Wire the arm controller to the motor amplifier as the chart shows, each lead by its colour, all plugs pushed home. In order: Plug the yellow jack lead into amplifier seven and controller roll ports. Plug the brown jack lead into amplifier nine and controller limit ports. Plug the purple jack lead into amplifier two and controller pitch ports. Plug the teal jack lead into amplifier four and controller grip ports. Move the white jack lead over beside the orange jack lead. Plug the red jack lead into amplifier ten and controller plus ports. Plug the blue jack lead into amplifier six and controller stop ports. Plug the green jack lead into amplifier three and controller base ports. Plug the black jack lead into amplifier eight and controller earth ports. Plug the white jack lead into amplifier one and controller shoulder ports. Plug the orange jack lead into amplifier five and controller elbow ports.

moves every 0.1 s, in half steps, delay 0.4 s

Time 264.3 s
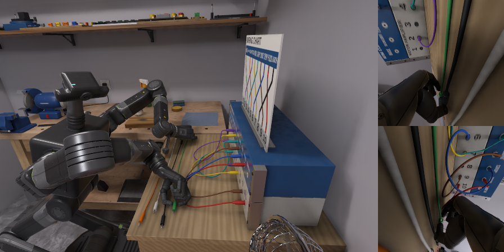C524 R484626372498559419600499497006t517532607i518561608m506543574r490540566l479539560e441556346 L493626494507559581400501509005t517467607i518438608m506457575r490460566l479461560e450565528

Rt501502498i501495497 Lt501494496i502508495m500500498r500500499l500500498
Rt502511493i503487492m500500497r500500497l500500498 Lt502487491i503515490m500500497r500500497
Rt502520488i504481486 Lt503481488i505520486m500500497l501500497
Rt503521488i505480486m500500497r500500497l501500497 Lt503482489i504520487m500500497r500500497
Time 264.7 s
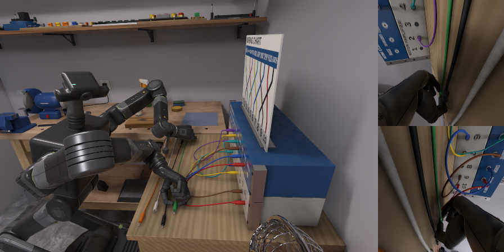C524 R484625372498559419600499497002t517534607i518559609m506543574r490540566l479539560e441556346 L493625494507559581400501509001t517465607i518441609m506457574r490460566l479461560e450565528

Rm500500497r500500497 Lm500500497r500500497l501500497
Rt503521487m500500497l501501497 Lm500500497
Ri505479485m500500497r500500497 Lt503481488m500500497r500500497l500500498
Rm500500497r500500497l500500498 Lm500500497r500499497l500500498
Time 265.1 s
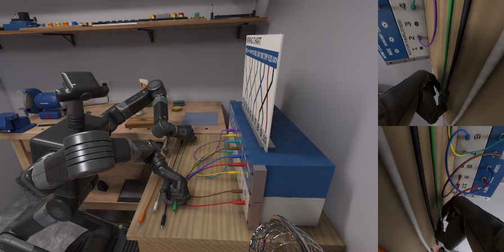C524 R484626372498559419600499497001t518535606i518557608m506543572r490540564l479539558e441556346 L493625494507559581400501509000t518464605i519442608m506457572r490460564l479461558e450565528

Rm500500497l500500498
Rm500500497r500501497l500500498 Li505520486m500500497r500499497l500499498
hold
Rm500501498l500501498
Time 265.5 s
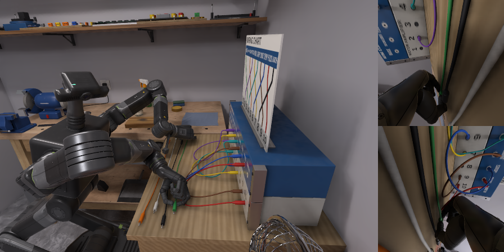C524 R484626372498559419600499497000t517535606i518557608m507543568r491540560l479540555e441556346 L493625494507559581400500509000t518464606i518442608m506457568r490460560l479460555e450565528

Rr499501499 Lm500499498r500499499l500499499
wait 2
R496496501t503520488i505480486m500501499r500501499l500501500 L497496500t502483489i504519487m500499500r499499499l500499499e499494496
R494486502t502519489i504481487 L496486498t502484490i504518488e496488495
R493466504500498500500t502518489r500501499 L495466497i504518489e490482504
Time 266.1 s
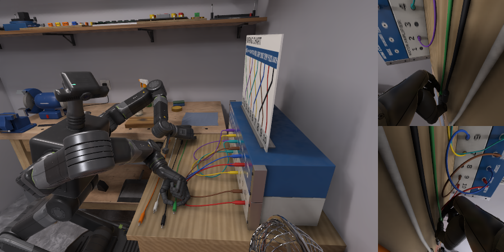C524 R484626372498559419600499497001t517535606i518557608m507544564r490542557l479541551e441556346 L493625494507559581400500509000t518464606i518442608m506456563r490459557l478459552e450565528

R494446505500496500500t501515492i503485491l500501499 L492446494500504500500t501488493i503514492m500500499r500499499e482474507
R495432507500488506500t501510495i502489494m500500499r500501499 L493430492501514504500t500492496i502510495l500500499e472468516
R501424507498480510500t501508496i502490495 L498424491502524509500t500494496i502508495e464468523
R505422509498472513500 L502422490503530513500e460470530
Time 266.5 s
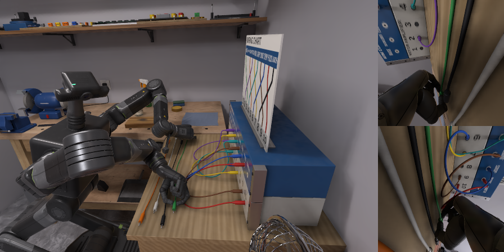C524 R483624372498559419600500497001t518535607i519557609m507545563r490543556l478542551e441556346 L493624494507558581400500509001t518464606i519442608m506455563r490458556l478458551e450564528

R508420512499470514500 L503422492505534515500t500493496l501500500e456476535
R505426524499466514500t501509495i500490494m500500501 L503426495503538513500r500500501e455484539
R504434541498464513500t501510494i500489493l500499501 L500434500505540512500t501491496i501509495m500500501
R501446562496462511500t501512494i500488492 L498446507506538510500t501489495i502511494
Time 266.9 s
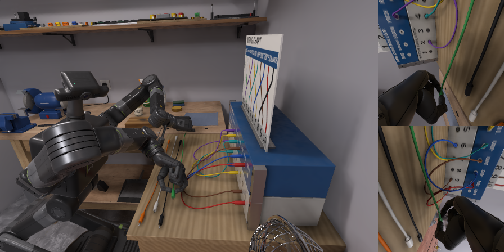C524 R483611373503558419600504507001t518535607i520556609m507545562r490543555l478542550e435549343 L492611492514558580402496520001t518465606i519443608m506455562r490457555l477458550e445558531

R500456577495462510500t502513493i500486491 L496456511506538510500t501488494i502512493
R500460585495462510500t502512494i498487492e503480534 L495460512505538509500t501486492i501514491
R500462585495462510500t502508496i501491495e505482536 L492462512507538508500t502485491i499515490
R501464584495460510500t501509495i502491494e506486534 L495460512507536508500e474532541
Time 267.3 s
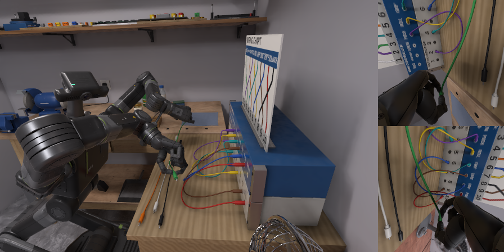C524 R485597380517558420594514530000t517535606i523556609m507545563r490543555l478542551e427544339 L494597491529558577411486544001t518465606i519443608m506455562r490457556l478458550e436554538

R506470583495460510500t501511494i501489493 L499466511507536508500t502489494i499511492m500500499
R520480581495460507500t501513493i502488492 L512474508505534506500t502494497i501507496r500500499
R531492582497460505500t502514492i503486491 L522480504504532505500
R541502578498460501500t502516491i503485490 L530486501503530503500t501492495i502508495
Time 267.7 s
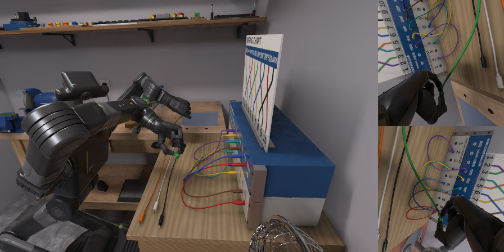C524 R486589397534556425582522553002t518535607i519556609m507545563r490543555l478542551e428540345 L493589494544557570426479564001t517465606i520443608m506455563r490457556l478458550e428557547

R546508577498458501500t502517490i502484489e532520528 L534488500504528502500t501490494i502510494m500500501
R548510577498458501500e533524529 L536490498503528500500t501488494i502511493
R551508577498458501500e533526529 L536490498503528500500t501487493i501512492l500500501
R551510577498460501500 L537492500503528500500t501489494i499511493
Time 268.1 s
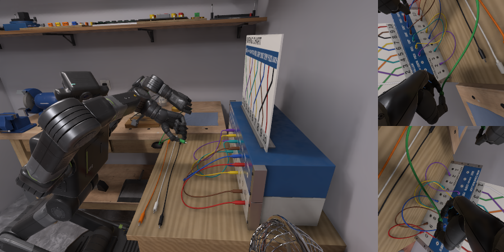C524 R491586414551556435563527573002t518535607i519556609m507545563r490543555l478542551e431541352 L497585495557557560444474579001t518465606i519443608m506455562r490457555l478458550e424563553

R551510577500458500500 L538492498503528500500t502488493i496512492
R550510576500458500500 L538492498503528500500t503486492i496513490
R552512572500460500500 L536490498503528500500t503490495i498511493m500500499
R551524565500466500500 L536492498501526502500t503494497i499507496
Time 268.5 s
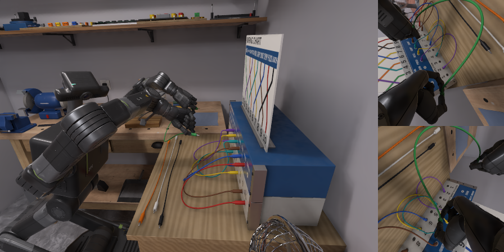C524 R502588431566556450540530587002t518535607i519556609m507545563r490543555l478542551e438545359 L505583495567556549461471587000t517464606i525444608m506455563r490457555l478458550e424566555

R553542552503474500500e533548535 L533496498500522500500t502493496i498508495
R553566533507484499500e532556522 L533498498502516499500t502494497i497507496
R554582517510492499500e532560515 L529500496502512499500i500506496
R551586506511498498500e527562506 L523502496500508500500i501506497
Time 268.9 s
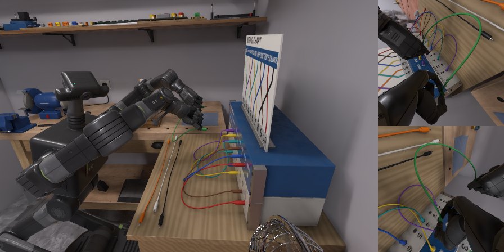C524 R513591447577556470515531594002t518535607i519556609m507545563r490543555l478542551e445553366 L513582495575556536478469593000t518465606i523444608m506455562r490457555l478458551e426568555

R549576502513500497500e524560506 L516502497500506500500
R544558499513500497500e518552503 L507500499500504500500
R539542496513500499500 L502498499
R527526495510498499500t502516491i503485490
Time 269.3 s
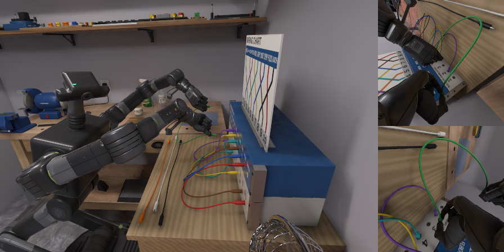C524 R524604454579558480505527596002t518535607i519556609m507545563r490543555l478542551e452563371 L520582494578556528488469594001t519466606i519444608m506455562r490457555l478458551e429569553

R517514496507498499500t501511494i502489493m500500499
R507504496t500508496i501492495
hold
hold
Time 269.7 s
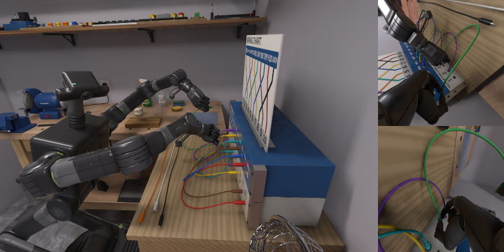C524 R533616455580559485506518598002t518535607i519556609m507545563r490543555l478542551e455573372 L522583494579556526491469595001t519466606i518444608m506455562r490457555l478458551e430569553

Rm500500501
hold
hold
hold
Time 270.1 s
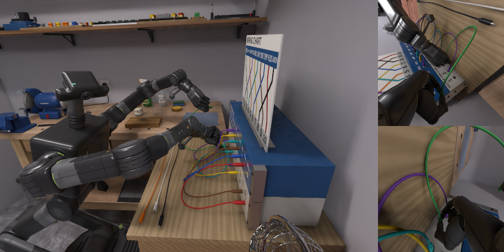C524 R535617455580558487505516599002t518534607i518556609m507545562r490543555l478542551e456576371 L522583494579556526491469595001t519466606i518444608m506455562r490457555l478458551e430569553

R496496495 L497496497
hold
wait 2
R506498498 L497498497
R513498497
